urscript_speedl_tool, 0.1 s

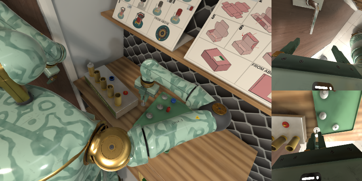R 89 588 442, 0 100 -1, 83 -1 -56, 10. L -420 489 502, -63 74 24, 60 65 -47, 110. Base. Camera 772, 6 76 64, 100 -8 0

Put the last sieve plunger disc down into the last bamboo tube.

speedl(in_tool([-0.070, -0.182, -0.126, 0.00, 0.00, 0.00]), a=5) # right
rq_move(254) # right
speedl(in_tool([0.000, 0.000, 0.000, 0.00, 0.00, 0.00]), a=5) # left
rq_move(0) # left
set_base([0.000, 0.000, 0.00])
